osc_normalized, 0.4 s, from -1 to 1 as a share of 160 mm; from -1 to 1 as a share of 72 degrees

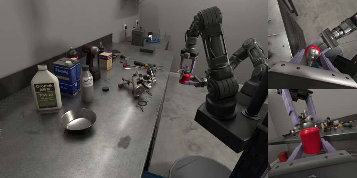R 463 3 905, 40 92 2, 92 -40 0, 70. L 463 2 995, 4 -13 -99, -95 -32 0, 66. Camera -344 930 1426, 75 -46 -47, -48 -87 8

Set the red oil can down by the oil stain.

[0.000, 0.000, 0.000, 0.000, 0.000, 0.000, -0.09, -0.009, -0.024, -0.046, -0.244, -0.084, 0.026, -0.21]
